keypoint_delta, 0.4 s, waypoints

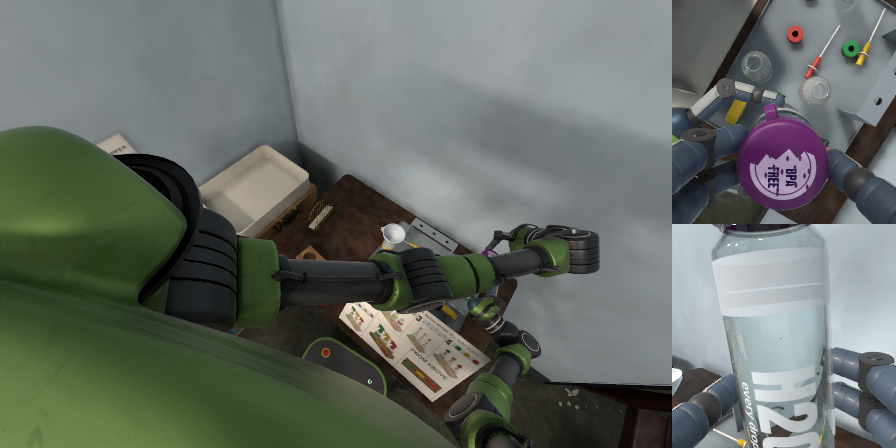R 453 789 290, -1 -3 100, 100 1 1, 49, tips 0 -32 144, 12 33 146, -12 33 146. L 455 681 295, -21 98 5, 26 0 97, 43, tips 0 31 145, 12 -29 146, -12 -29 146. Base. Camera 1043, 0 86 52, 100 0 0

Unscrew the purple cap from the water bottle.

R502506499513511499481487500t500527491i500478494m500477494 L452505499546503487554508515t500474492i500522493m500523493
